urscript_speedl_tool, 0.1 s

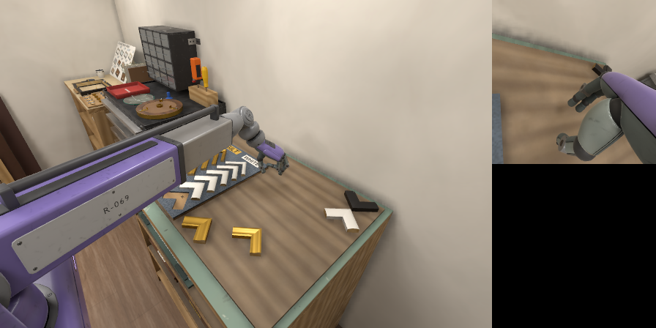R 96 511 705, 0 100 -1, 100 0 -4, 44, tips 15 18 122, 23 77 123, 6 77 123, -8 32 78, -19 33 70. Base. Camera 590, 0 57 82, 100 -1 0

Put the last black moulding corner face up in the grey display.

speedl(in_tool([-0.066, 0.278, 0.005, 0.00, 0.00, 0.00]), a=5)
rq_move(134)
set_thumb([0.000, 0.000, 0.000])
set_index([0.000, 0.000, 0.000])
set_middle([0.000, 0.000, 0.000])
set_ring([0.000, 0.000, 0.000])
set_little([0.000, 0.000, 0.000])
set_base([0.000, 0.000, 0.00])
